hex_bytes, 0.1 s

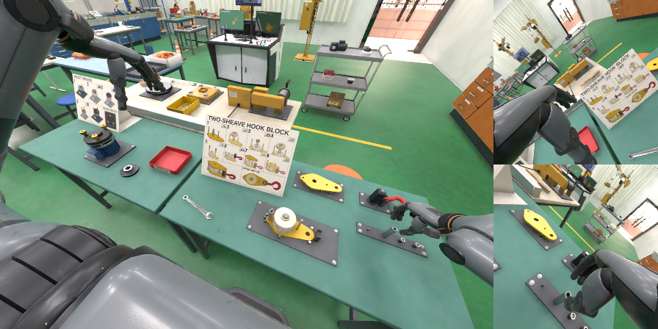R 518 544 231, -1 100 0, 18 0 98, 34, tips 16 21 124, 26 71 125, 6 72 125, -13 40 66. L -273 190 425, 0 100 0, -40 0 -92, 96, tips 17 13 122, 29 -106 123, 6 -107 125, -18 -107 121. Base. Camera 1437, 0 73 68, 100 0 0

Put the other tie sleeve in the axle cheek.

7F57FF80A800800800A67800800800800800800800800800800800800800800800800800800000800800800800800800800800800800800800800800800
